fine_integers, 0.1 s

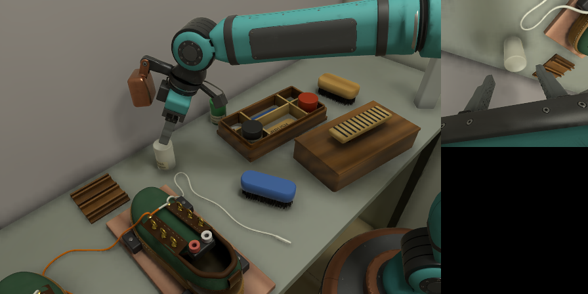R 658 310 120, 32 24 -92, -61 80 0, 70. Camera 128 693 629, 51 -54 -67, -75 -66 -4
65771,31015,12036,-8786,26053,1825,7030

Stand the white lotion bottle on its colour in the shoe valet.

66112,31542,11285,-8876,25957,1900,7030
